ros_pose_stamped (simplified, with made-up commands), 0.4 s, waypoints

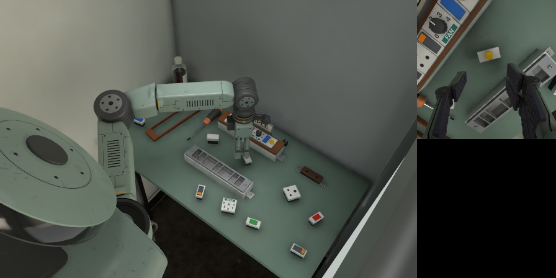R 728 49 92, 0 0 -100, -72 -69 0, 62. Base. Camera 94 -374 1130, 45 40 -80, 65 -76 -1
pose: {position: {x: 0.7276, y: 0.0487, z: 0.0915}, orientation: {x: -0.920, y: 0.392, z: 0.001, w: 0.000}}
gripper: {position: 0.0617}
base: {forward: 0.0000, left: 0.0000, turn_left: 0.000}

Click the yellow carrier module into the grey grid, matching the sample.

pose: {position: {x: 0.7397, y: 0.0294, z: 0.0748}, orientation: {x: -0.963, y: 0.268, z: -0.001, w: -0.001}}
base: {forward: 0.0000, left: 0.0001, turn_left: 0.000}
